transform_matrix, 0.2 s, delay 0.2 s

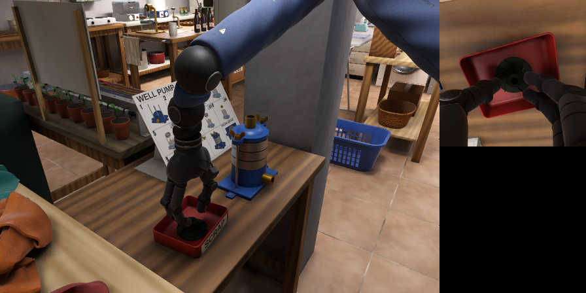R 591 -609 62, 0 0 -100, 88 47 0, 34, tips 0 -30 177, 15 27 178, -15 28 178. Base. Camera 682 -1 554, -23 -86 -46, -97 26 -1
matrix: -0.472 0.881 0.004 0.591 0.881 0.472 0.002 -0.609 0.000 0.004 -1.000 0.062; gripper: 0.034; thumb: 0.000 -0.030 0.177; index: 0.015 0.027 0.178; middle: -0.015 0.028 0.178
base: 0.000 0.000 0.000

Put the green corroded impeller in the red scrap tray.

matrix: -0.472 0.881 0.003 0.591 0.881 0.472 0.002 -0.608 0.000 0.003 -1.000 0.150; gripper: 0.044; thumb: 0.000 -0.034 0.177; index: 0.015 0.032 0.178; middle: -0.015 0.032 0.178
